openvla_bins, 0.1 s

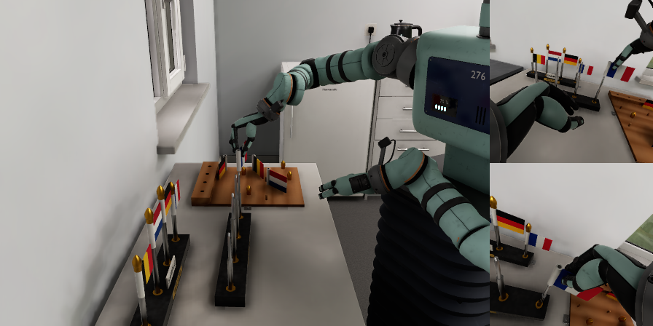R -12 -27 1088, -15 99 7, -93 -16 32, 0, tips 12 33 104, 20 42 106, 4 44 105. L 196 64 995, -38 25 89, 88 -19 43, 13, tips 13 -26 105, 18 -52 105, 4 -52 105. Base. Camera 589, -1 -92 -38

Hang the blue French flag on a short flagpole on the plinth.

128 130 129 128 128 129 0 128 128 128 128 128 128 128 128 128 128 128 128 128 128 128 41 128 128 128 128 128 128 128 128 128 128 128 128
